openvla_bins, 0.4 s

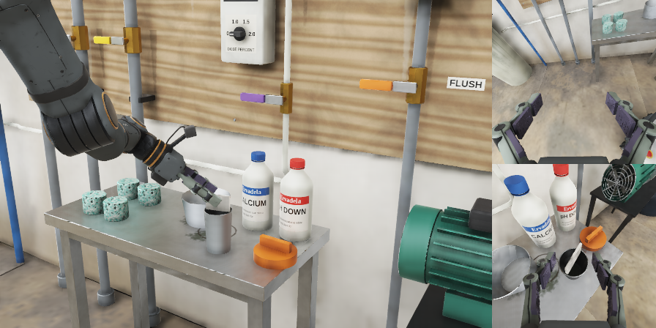R -78 68 1121, 76 57 32, 18 29 -94, 66. L -857 52 893, 23 29 93, 89 33 -32, 106. Camera 543, 0 -95 -30

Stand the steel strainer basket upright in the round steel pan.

133 133 131 128 128 128 159 128 128 128 128 128 128 255
